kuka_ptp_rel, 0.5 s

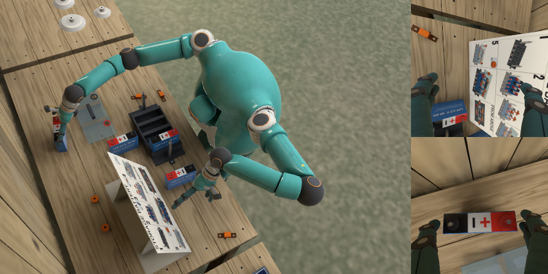R joints 75 38 -44 58 -132 79 -47, 700 -253 99, 43 -11 -90, -25 -97 0, 126, tips 0 -79 143, 12 79 144, -12 79 144. L joints 83 105 -60 140 -94 78 60, 371 338 224, 41 11 -90, 91 -2 41, 126, tips 0 81 142, 12 -80 143, -12 -80 143. Torso joints 481. Base. Camera 704 740 1493, -34 -41 -84, -87 48 11

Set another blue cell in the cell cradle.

R: PTP_REL {A1 -0.72, A2 -0.34, A3 -0.47, A4 -0.38, A5 -0.43, A6 -1.14, A7 0.29}
R: GRIP(115.1)
R: SET_thumb({thumb_x 0.0, thumb_y 4.4, thumb_z 1.7})
R: SET_index({index_x 0.0, index_y -11.6, index_z 3.3})
R: SET_middle({middle_x 0.0, middle_y -11.4, middle_z 3.5})
L: PTP_REL {A1 -0.02, A2 -0.09, A3 -0.01, A4 -0.05, A5 -0.06, A6 0.01, A7 0.03}
